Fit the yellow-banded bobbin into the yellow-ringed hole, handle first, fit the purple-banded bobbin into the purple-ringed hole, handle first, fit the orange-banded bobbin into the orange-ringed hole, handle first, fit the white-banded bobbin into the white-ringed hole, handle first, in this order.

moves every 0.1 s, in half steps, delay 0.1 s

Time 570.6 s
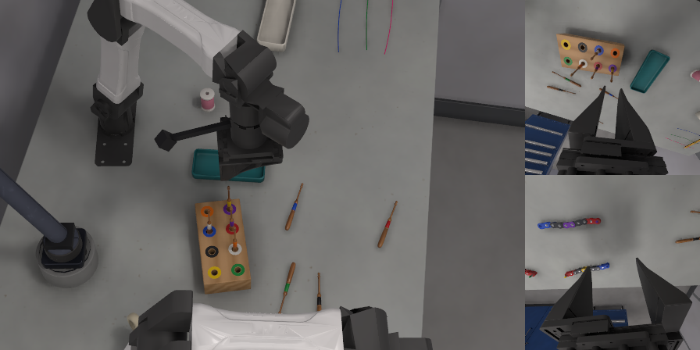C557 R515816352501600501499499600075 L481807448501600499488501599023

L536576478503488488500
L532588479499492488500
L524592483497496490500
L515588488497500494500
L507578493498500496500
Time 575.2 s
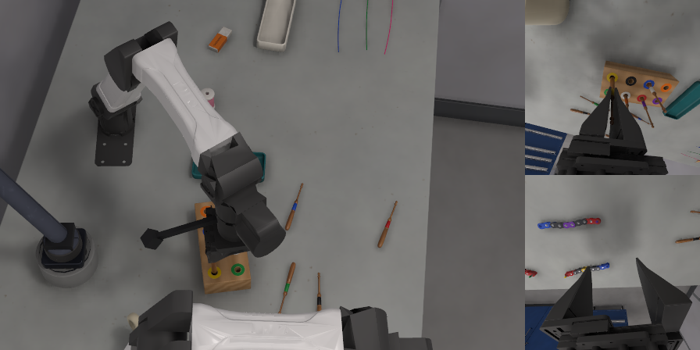C557 R515816352501600501499499600075 L477823417503600502483498598006

L507538491
L505536493498500496500
L504530496500500498500
L504520498
hold
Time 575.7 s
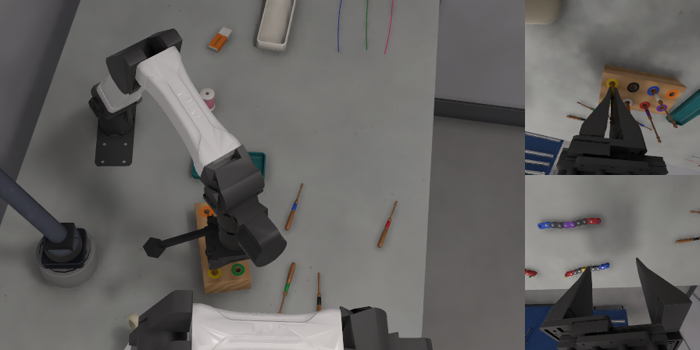C557 R515816352501600501499499600075 L478829417502600503483497598006

hold
hold
hold
hold
L504504498500500498518
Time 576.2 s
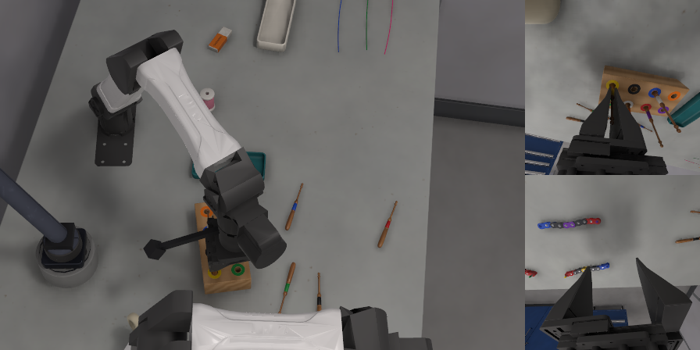C557 R515816352501600501499499600075 L478831417502600503483497598006

hold
hold
hold
L499496506502500502500
L490478519509500505500
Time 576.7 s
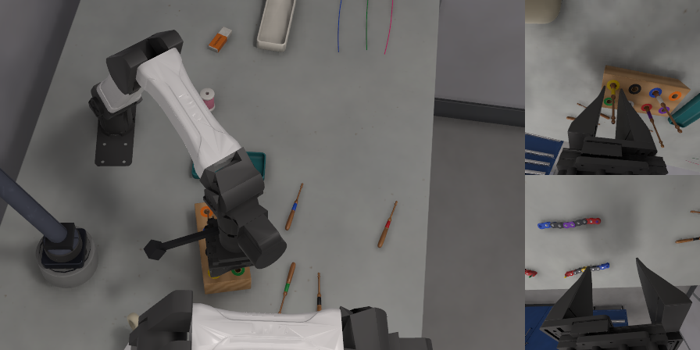C557 R515816352501600501499499600075 L478831417502600503483498599024

L485452526511500507500
L488422517507502505500
L495404515500502502500
L500400518492506497500
L504414540490508497500
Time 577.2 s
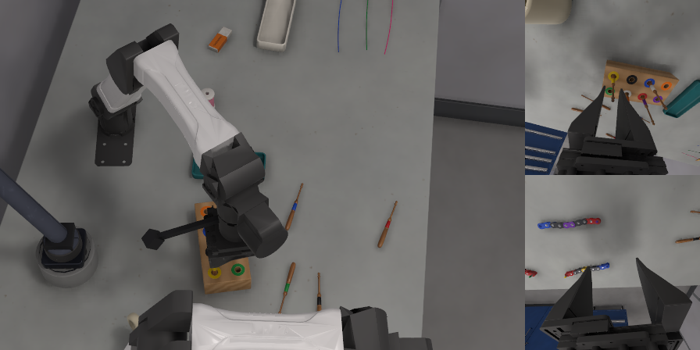C557 R515816352501600501499499600075 L478820417503600502483499599024

L512444573494510503500
L520474596501508508500
L525496604505506512500
L522502592505504512500
L517502571503502508500
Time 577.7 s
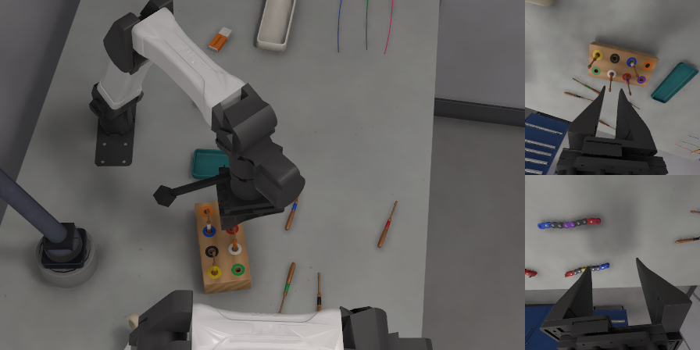C557 R515816352501600501499499600075 L483812430502600500483500599024

L511500547501500506500
hold
L499498510
hold
hold
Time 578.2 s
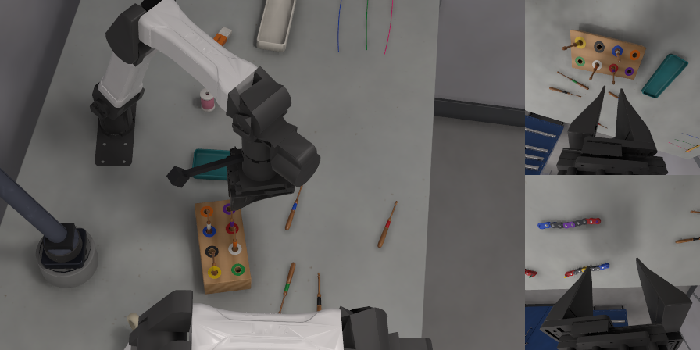C557 R515816352501600501499499600075 L485813438499600502482498598024

L503512490496504498500
L510530483491504495500
L516556480491502493500
L520576480
L516582484493500493500
L509578489496500496500
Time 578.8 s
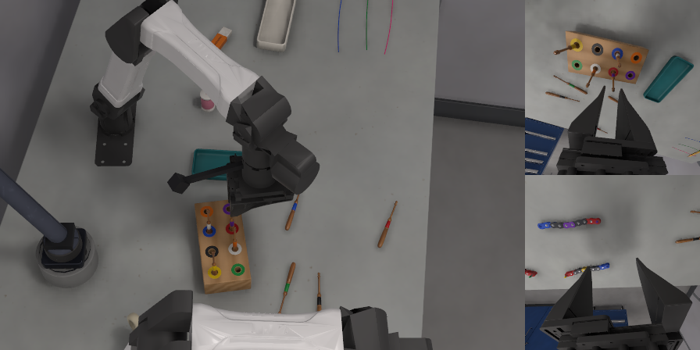C557 R515816352501600501499499600075 L485819438498600502483498599024

L504562496498500498500
L500544498500500500500
L500526498
hold
hold
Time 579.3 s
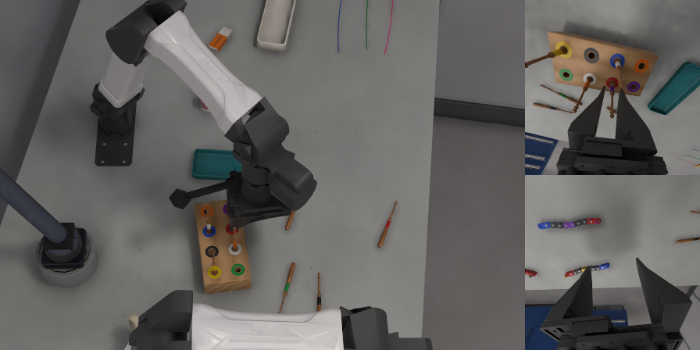C557 R515816352501600501499499600075 L485830438498600502483498599024

hold
L502504498500500500476
hold
hold
hold
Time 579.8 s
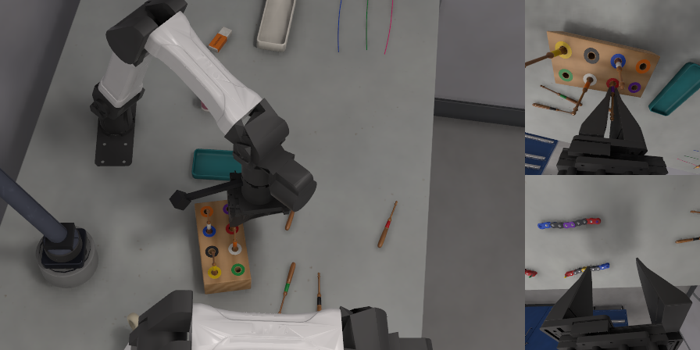C557 R515816352501600501499499600075 L485831438498600502483498599006

L500500498
L493490507502500504500
L487474513505500508500
L484454516507500507500
L484436516
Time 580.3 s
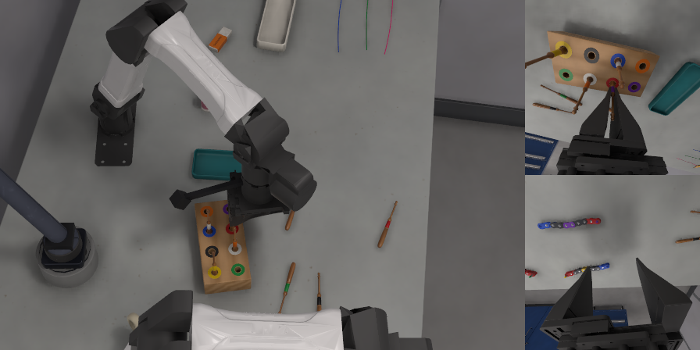C557 R515816352501600501499499600075 L485830438498600502483497598006

L488430521502504502500
L493432533498504496500
L497454545495504488500
L501478552493504487500
L497502547495502490500
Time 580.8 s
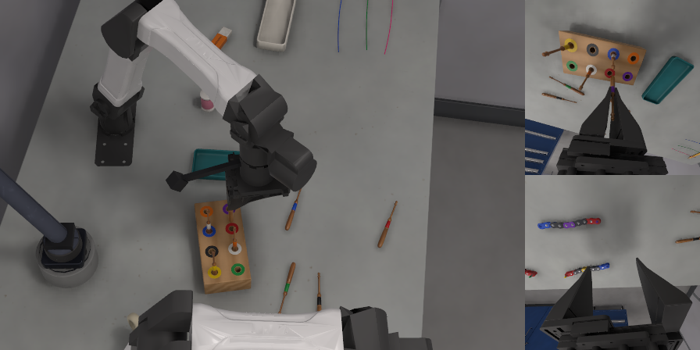C557 R515816352501600501499499600075 L484819441500600501483499599006

L495516533497502494500
L497516514498502496500
hold
hold
hold
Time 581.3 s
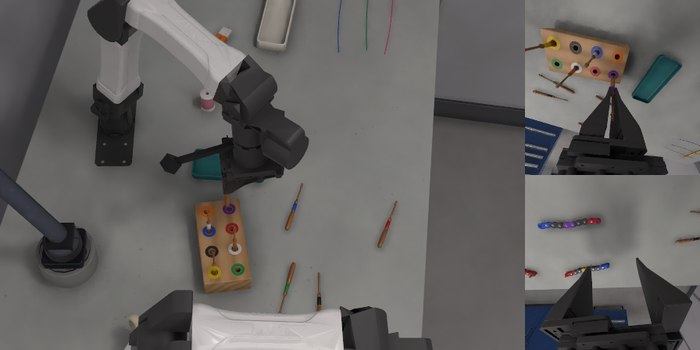C557 R515816352501600501499499600075 L482820448501600500483500599006

L508506499500500500500
L508512501502500502500
L510518503502500504500
L510522501505500506500
L510526499505500506500
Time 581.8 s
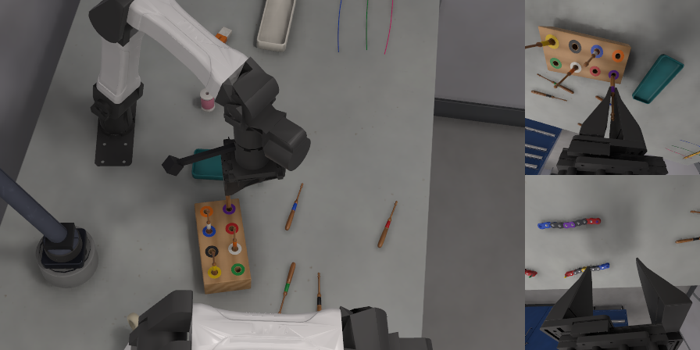C557 R515816352501600501499499600075 L483821448501600500482500598006

L510530497505502506500
L512538495502500498500
L513542493497500492500
L507540493
L504532496497500494500
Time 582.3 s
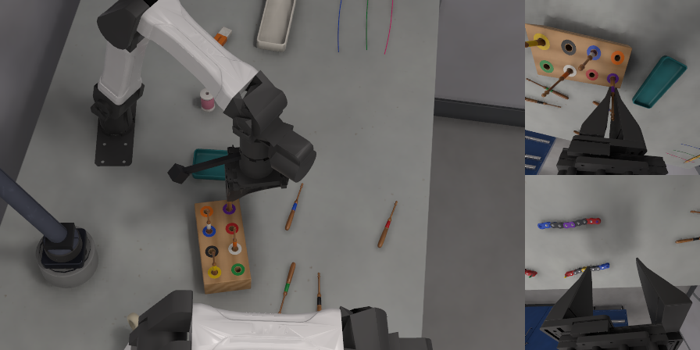C557 R515816352501600501499499600075 L483827448497600503482496598006

L504518498
hold
hold
L504504498500500498518
hold
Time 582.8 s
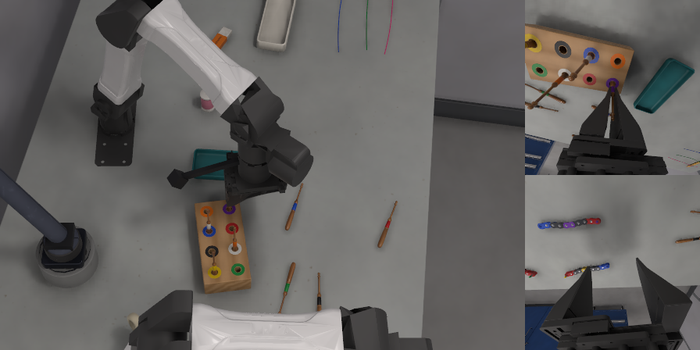C557 R515816352501600501499499600075 L483831448499600502482498598006

hold
hold
L500498502
L485476514505500506500
L472448525509500513500
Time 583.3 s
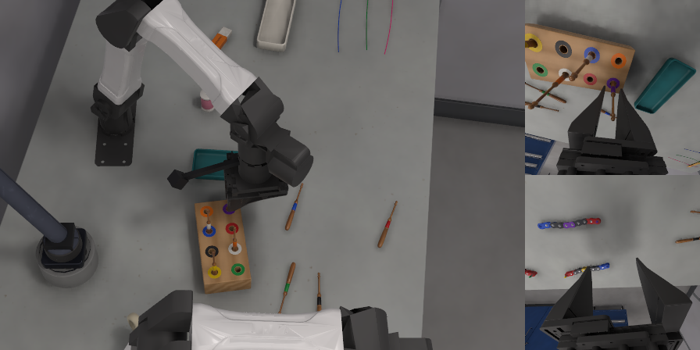C557 R515816352501600501499499600075 L483831448499600502483498598024

L468410525509498513500
L471388513509496513500
L484396478505494508500
L500424440500492502500
L509462409496492500500
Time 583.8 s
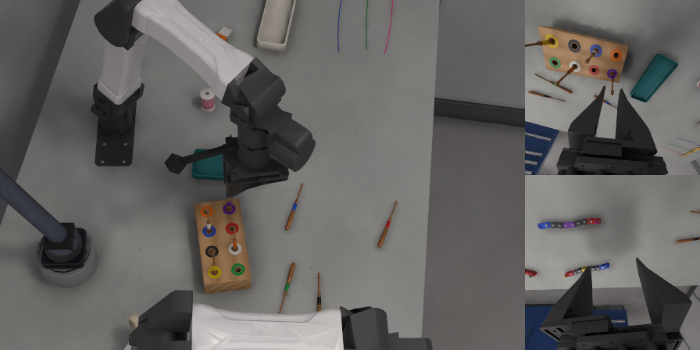C557 R515816352501600501499499600075 L483817447498600503482497598024

L517488394494494497500
L516500406494496497500
L511504431494498497500
L504504461
hold
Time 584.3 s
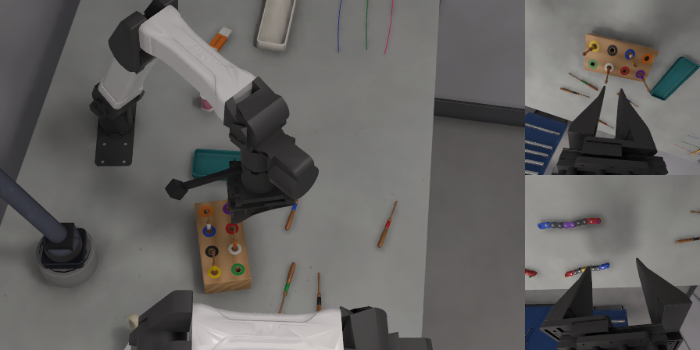C557 R515816352501600501499499600075 L486812430501600499482501598024

L501502492
hold
L502502496500500502500
L501508494
L505520491502502502500
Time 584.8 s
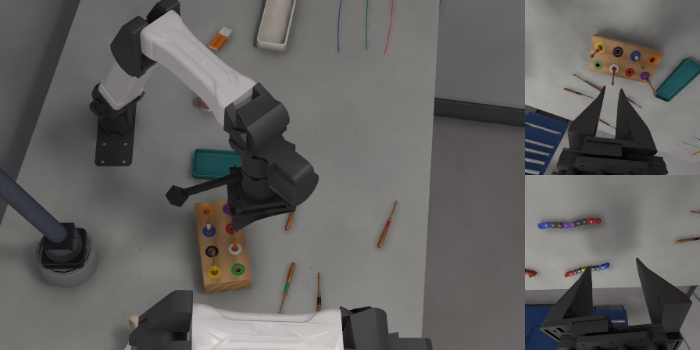C557 R515816352501600501499499600075 L486812428502600498482502598024

L509550487
L516580484502502498500
L515594486500502498500
L513588489498502496500
L507568493498502498500
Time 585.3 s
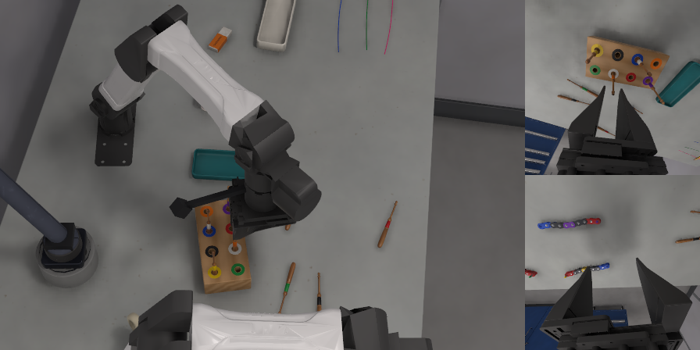C557 R515816352501600501499499600075 L486820428499600501482499598024

L504548498500502500500
L502530500
hold
hold
hold
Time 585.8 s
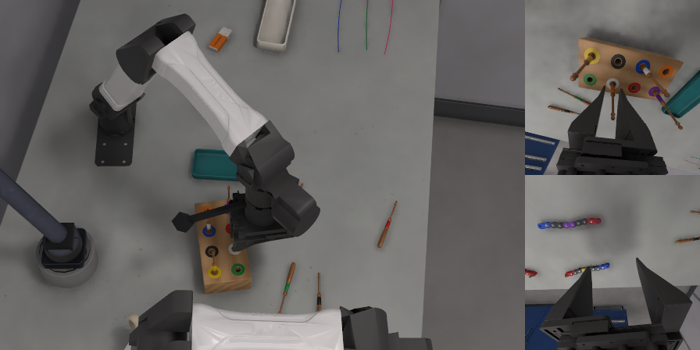C557 R515816352501600501499499600075 L486830428498600502482497598024

L502504498500502498476
hold
hold
L502502500500500500500
L500500500
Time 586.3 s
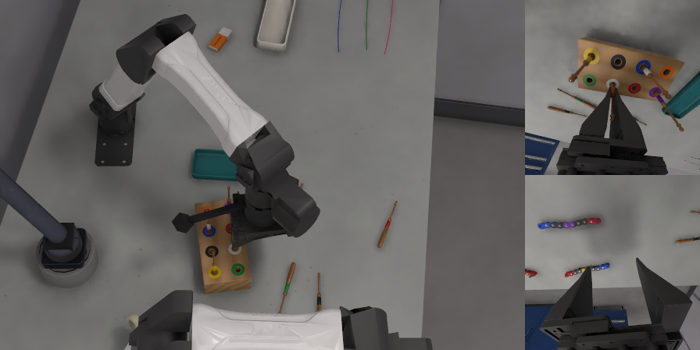C557 R515816352501600501499499600075 L486831428498600502483497598006

L495486507502500504500
L489468513505500506500
L486446518507500507500
L484430518
L486412516502502504500
L484404518496502498500
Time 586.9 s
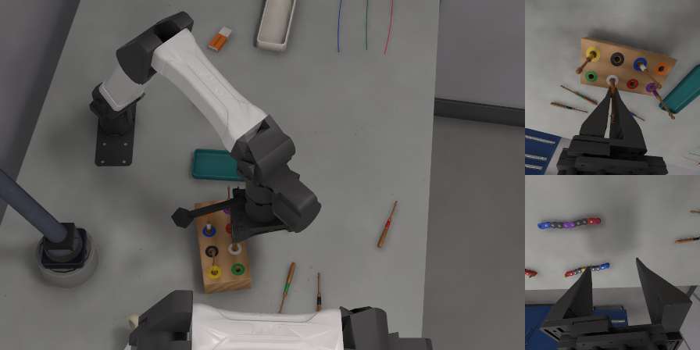C557 R515816352501600501499499600075 L486825429497600503482497598006

L477422535493504495500
L465450554493504493500
L451478571493504493500
L446500578491504493500
L452522565
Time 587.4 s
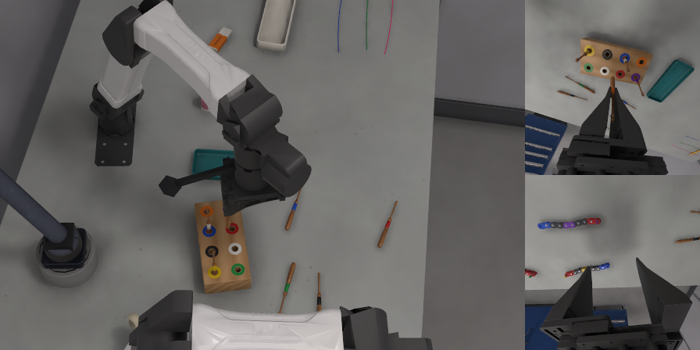C557 R515816352501600501499499600075 L482813435500600500483500598006

L467542548493502493500
L479550528496502496500
L489544513498500498500
L498528502
hold
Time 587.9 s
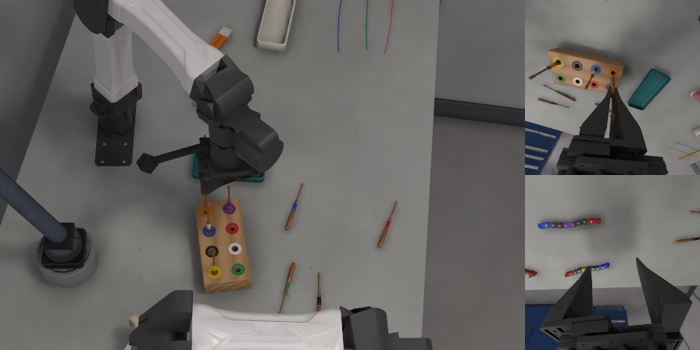C557 R515816352501600501499499600075 L473819447500600500483500598006

hold
hold
L505504493498500500500
L507508493500500502500
L507514493502500504500
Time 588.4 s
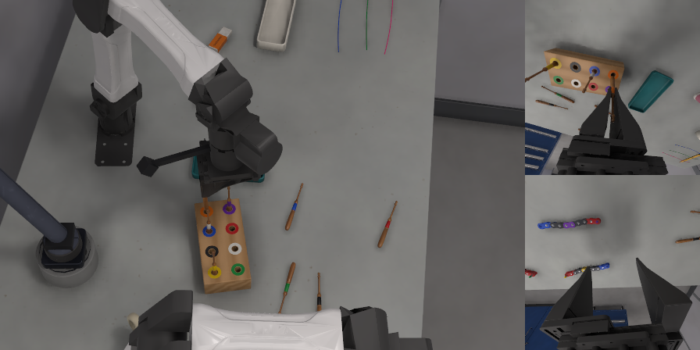C557 R515816352501600501499499600075 L473821447501600499483501598006

L507518493505500506500
L507524493505500508500
L507528493505500508500
L509536493502500502500
L511540491497498492500
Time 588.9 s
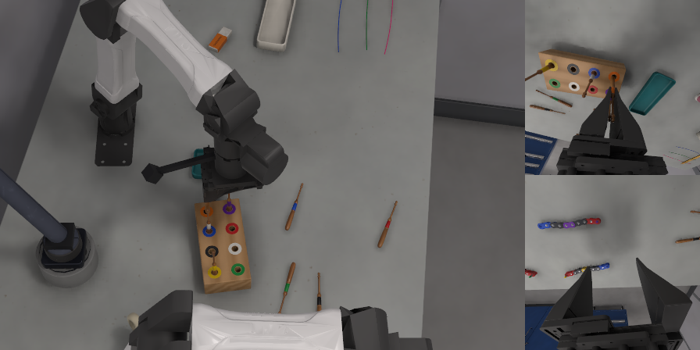C557 R515816352501600501499499600075 L474824446497600503483497598006

L507538493495500490500
L504528498495500492500
L506516495
hold
hold
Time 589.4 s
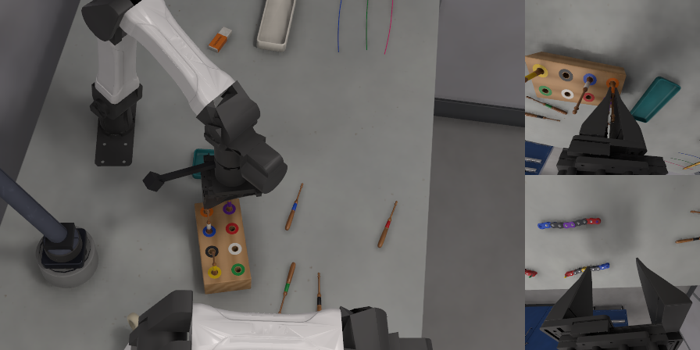C557 R515816352501600501499499600075 L473830446498600503483497598006

L504500498
hold
hold
hold
hold
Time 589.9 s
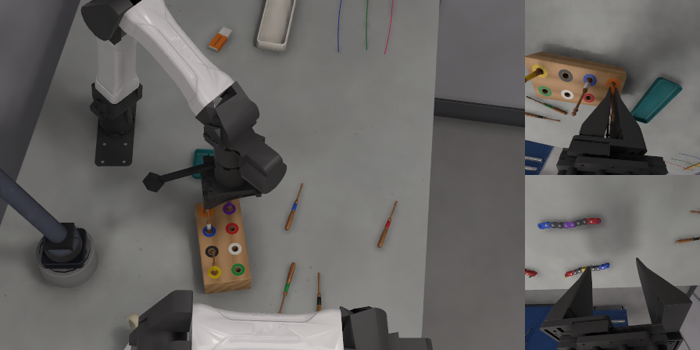C557 R515816352501600501499499600075 L473831446498600502483498599006

L504500498500500498518
hold
hold
hold
L502496500
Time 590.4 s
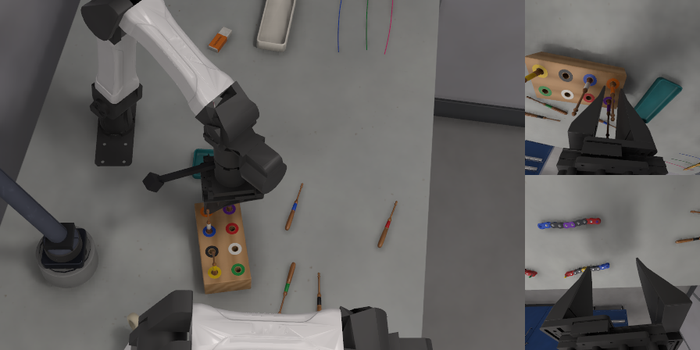C557 R515816352501600501499499600075 L473831446498600502483497599024

L493478509504500504500
L484456518507500507500
L480424522509500509500
L478402520509498511500
L485398508507496509500
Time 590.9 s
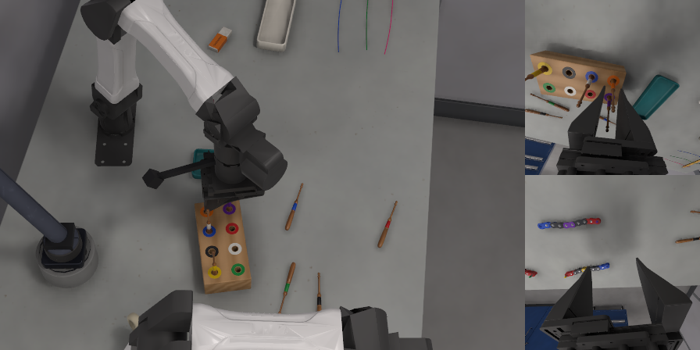C557 R515816352501600501499499600075 L474826446498600503483497598024

L491412491505496506500
L496442466504494504500
L503470447502496502500
L507492447
L508500459500498500500
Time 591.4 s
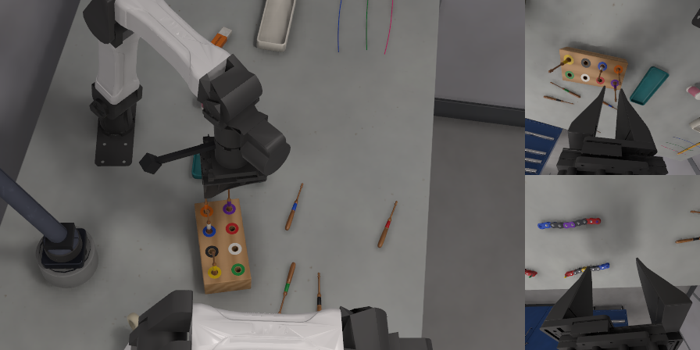C557 R515816352501600501499499600075 L474811442498600502483497598024

L503504476
L501502488
hold
hold
hold
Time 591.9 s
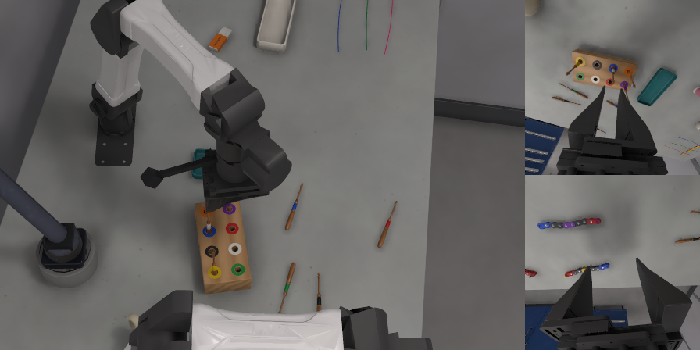C557 R515816352501600501499499600075 L475812437498600502483498598024

L505514489496500496500
L512532481491500493500
L514560476491500491500
L516580476
L512586483493500493500
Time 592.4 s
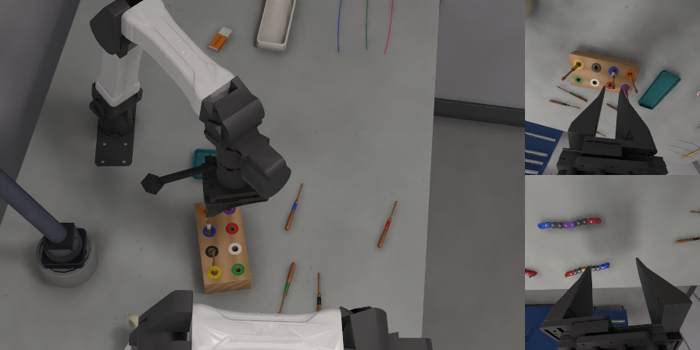C557 R515816352501600501499499600075 L475817436498600502483498598024

L509582491496500496500
L506564495498500498500
L502546500500500500500
L500528500
hold
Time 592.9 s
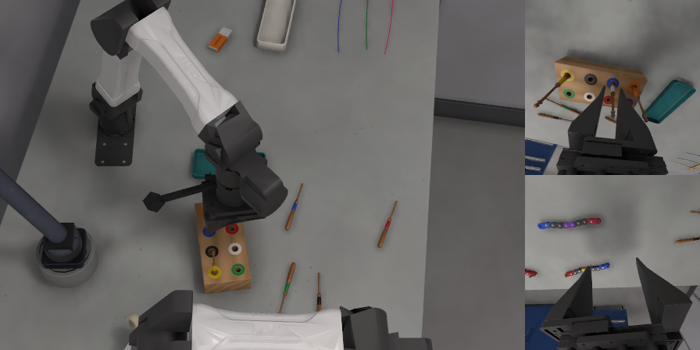C557 R515816352501600501499499600075 L475830436498600503483497598024

hold
hold
L504502496500500498476
hold
L502502498500500500500
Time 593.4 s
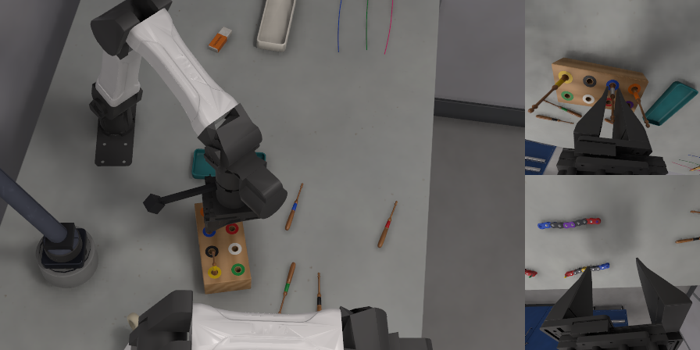C557 R515816352501600501499499600075 L474831436498600502483497599006

hold
L502498500
L493484507502500504500
L486466516507500505500
L482442518507500507500
L486422518507500507500
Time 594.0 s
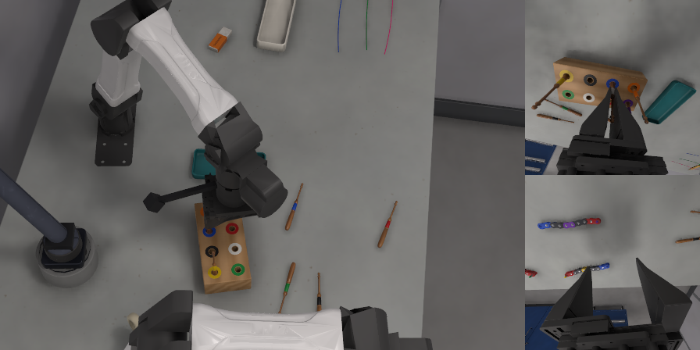C557 R515816352501600501499499600075 L474829437498600503483497598006

L506420503504500504500
L529434487502502500500
L557464466498502496500
L574496454495500492500
L560518462
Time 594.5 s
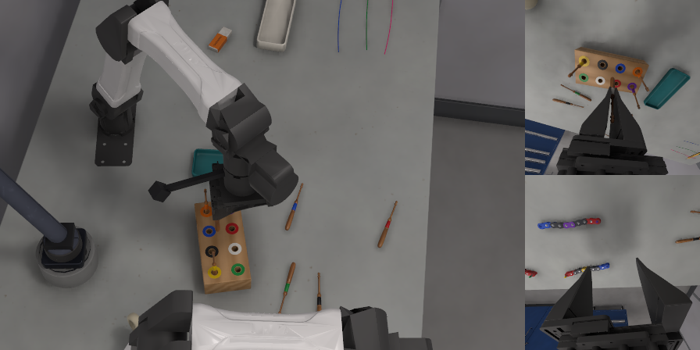C557 R515816352501600501499499600075 L480817433499600501482499598006

L536530474
hold
L507516493
hold
L506506499500500500500
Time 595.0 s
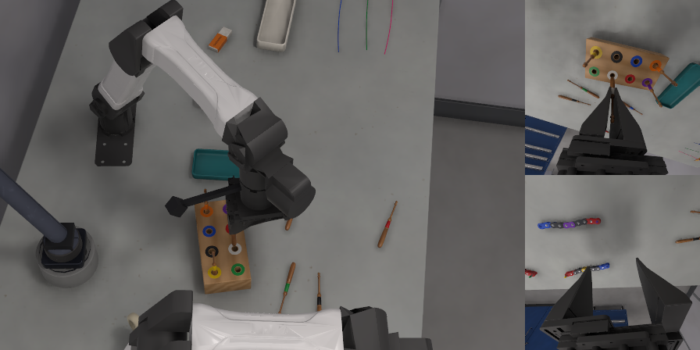C557 R515816352501600501499499600075 L485820429501600500482500598006

hold
hold
L504508500
L504514500502500502500
L504520498504500504500
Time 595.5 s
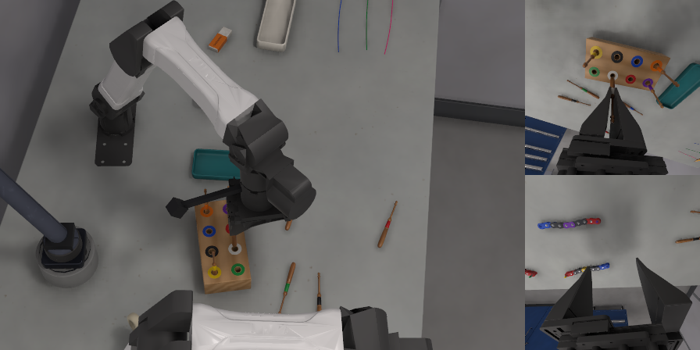C557 R515816352501600501499499600075 L486821429501600500482500598006

L506526497504502504500
L509530493504502500500
L511536491502502496500
L511538489499502494500
L509540493
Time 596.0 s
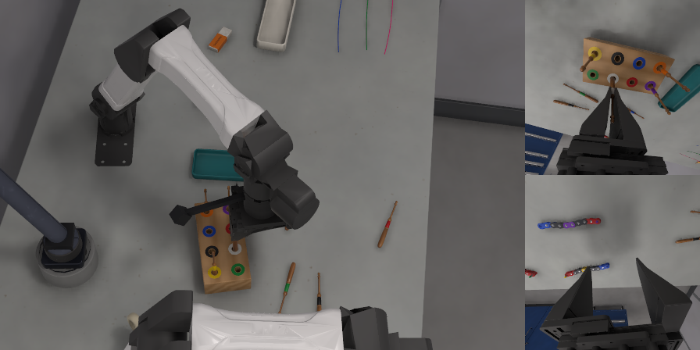C557 R515816352501600501499499600075 L486825428499600502482498598006

L506536495
L504530498500502498500
L502520498
hold
hold
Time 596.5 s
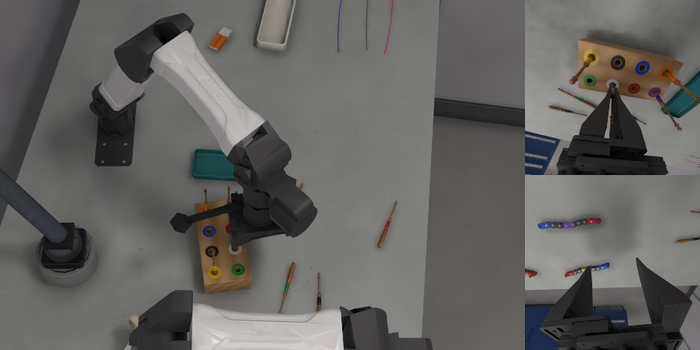C557 R515816352501600501499499600075 L486831428499600503483497598006

hold
L504504500500500500518
hold
hold
hold
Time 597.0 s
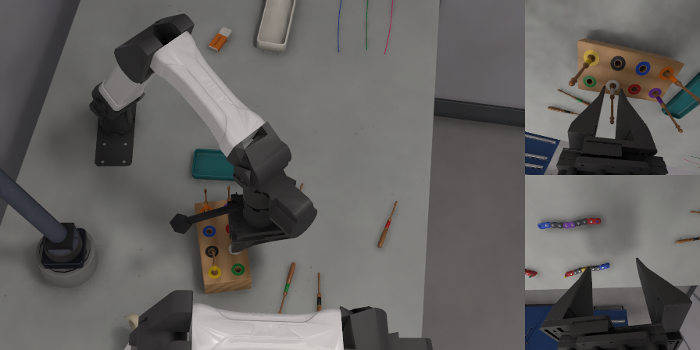C557 R515816352501600501499499600075 L486831428499600503482497598024

L500498500
L491476509504500504500
L482448518507500507500
L488416515505502506500
L495394513500504502500
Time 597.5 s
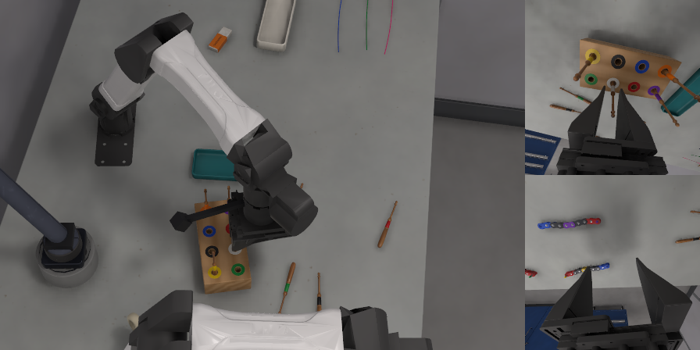C557 R515816352501600501499499600075 L486829428499600503483497598024

L502382524491506495500
L507386546487510489500
L515412589491510493500
L525444622498510496500
L530474638504508500500
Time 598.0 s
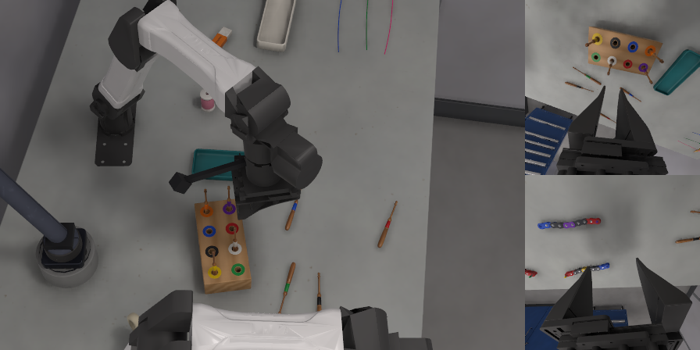C557 R515816352501600501499499600075 L489808434506600496483505598024

L526490632506508503500
L521496602504504502500
L514498573502502502500
L506498542
L502498522500502500500
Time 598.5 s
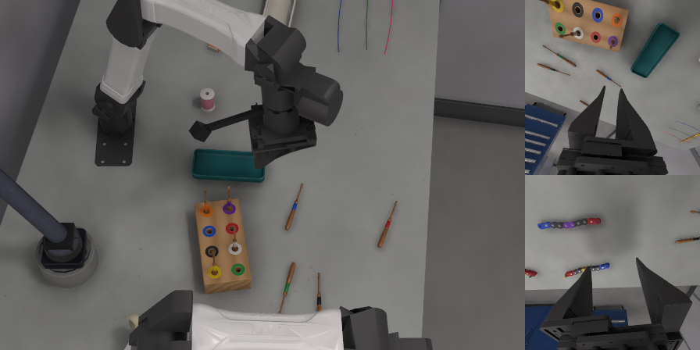C557 R515816352501600501499499600075 L495806455504600498482503598024

hold
hold
hold
hold
hold
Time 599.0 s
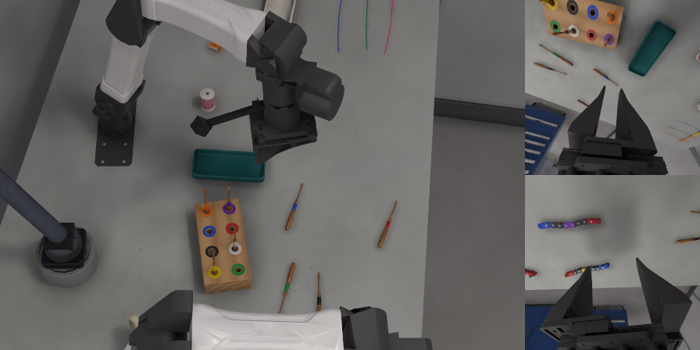C557 R515816352501600501499499600075 L495806457504600498482502598024

hold
hold
hold
hold
hold
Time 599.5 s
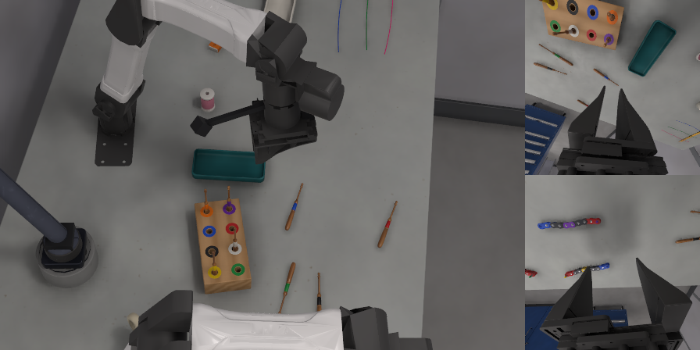C557 R515816352501600501499499600075 L495806457504600498482502598024

done
